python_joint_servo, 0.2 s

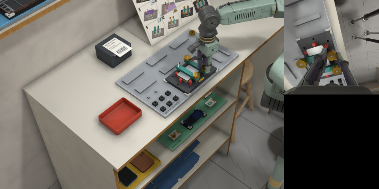R joints 75 112 -74 128 117 -88 162, 574 -34 926, -1 0 -100, -95 30 1, 27. Torso joints 604. Base. Camera -127 984 2080, 50 -46 -73, -72 -69 -5
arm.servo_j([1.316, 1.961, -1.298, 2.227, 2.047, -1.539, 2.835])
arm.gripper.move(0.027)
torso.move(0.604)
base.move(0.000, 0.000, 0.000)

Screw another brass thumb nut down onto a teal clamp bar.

arm.servo_j([1.318, 1.967, -1.298, 2.231, 2.043, -1.539, 2.846])
arm.gripper.move(0.042)
